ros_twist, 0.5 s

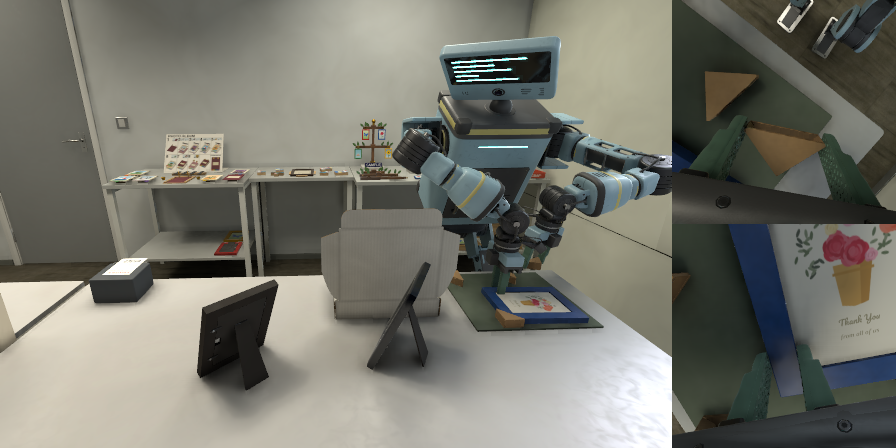R 459 -120 37, -5 -1 -100, 100 -4 -5, 26. L 361 38 64, -16 -7 -98, -37 93 -1, 67. Base. Camera 1326 -647 536, -94 7 -32, 8 100 0

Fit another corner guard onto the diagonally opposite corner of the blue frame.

right_twist: {linear: {x: 0.000, y: 0.000, z: 0.000}, angular: {x: 0.00, y: 0.00, z: 0.00}}
right_gripper: {position: 0.015}
left_twist: {linear: {x: 0.056, y: 0.015, z: -0.003}, angular: {x: 0.00, y: 0.00, z: 1.35}}
left_gripper: {position: 0.063}
cmd_vel: {linear: {x: 0.000, y: 0.000}, angular: {z: 0.000}}
